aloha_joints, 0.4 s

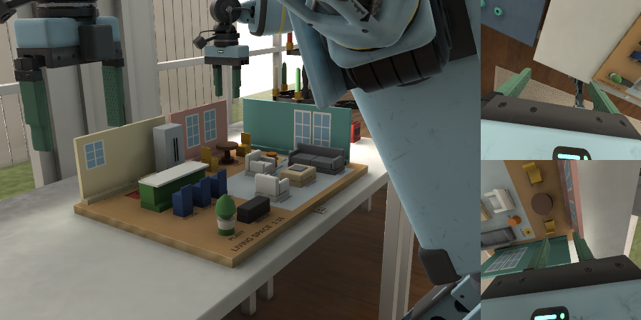R joints 116 54 -83 92 -90 96 -41, 543 -341 187, 1 1 -100, 98 -20 1, 46. L joints 8 113 28 122 113 -86 40, 385 376 269, 0 1 -100, 0 -100 -1, 110. Torso joints 409. Base. Camera -3 797 393, 39 -87 -30, -91 -40 -3
[0.144, 1.973, 0.494, 2.128, 1.969, -1.497, 0.703, 1.00, 2.019, 0.949, -1.450, 1.605, -1.573, 1.670, -0.715, 0.41, 0.409, 0.000, 0.000, 0.000]

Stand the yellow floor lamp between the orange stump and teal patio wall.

[0.138, 1.975, 0.492, 2.128, 1.966, -1.493, 0.703, 1.00, 2.012, 1.116, -1.460, 1.533, -1.583, 1.662, -0.953, 0.41, 0.410, 0.000, 0.000, 0.000]
